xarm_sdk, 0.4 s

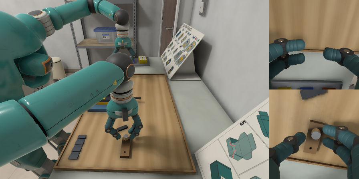R 503 -196 54, 0 1 -100, 96 28 0, 26, tips 0 -22 146, 12 21 147, -12 21 147. L 461 258 115, 0 0 -100, -100 0 0, 25, tips 0 21 129, 12 -20 131, -12 -20 130. Base. Camera 553 -517 430, -4 84 -54, 100 4 -2
right.set_servo_cartesian([503.0, -196.3, 53.9, 179.9, -0.3, 106.2])
right.set_gripper_position(177)
right.move_thumb(0.0, -22.1, 145.7)
right.move_index(11.5, 21.3, 146.6)
right.move_middle(-11.5, 21.0, 147.0)
left.set_servo_cartesian([461.4, 258.0, 115.3, 179.9, 0.1, -89.9])
left.set_gripper_position(167)
left.move_thumb(0.0, 21.5, 129.0)
left.move_index(11.5, -20.3, 130.5)
left.move_middle(-11.5, -20.4, 130.4)
base.move(0.0, 0.0, 0.0)

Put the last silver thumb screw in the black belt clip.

right.set_servo_cartesian([503.0, -196.2, 49.7, 179.9, -0.3, 106.2])
right.set_gripper_position(167)
right.move_thumb(0.0, -19.7, 145.7)
right.move_index(11.5, 19.4, 146.6)
right.move_middle(-11.5, 18.6, 147.0)
left.set_gripper_position(170)
left.move_thumb(0.0, 21.4, 129.2)
left.move_index(11.5, -20.7, 130.5)
left.move_middle(-11.5, -20.8, 130.4)
